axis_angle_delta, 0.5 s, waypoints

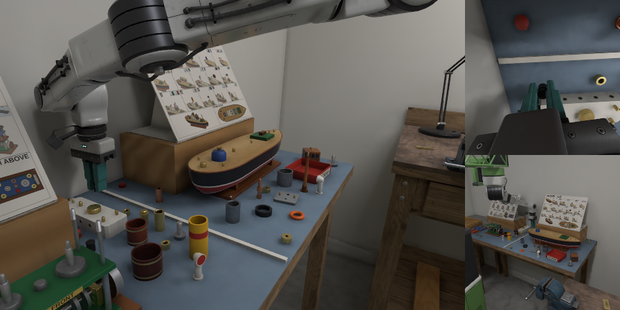R 928 -7 48, 1 1 -100, -100 9 -1, 16. Base. Camera 397 559 376, 29 -90 -32, -95 -31 3

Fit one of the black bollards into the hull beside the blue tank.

position: -16.9 -4.5 7.2; rotation: 0.00 0.02 1.00 34.1; gripper: 0.9
base: 0.0 0.0 0.0
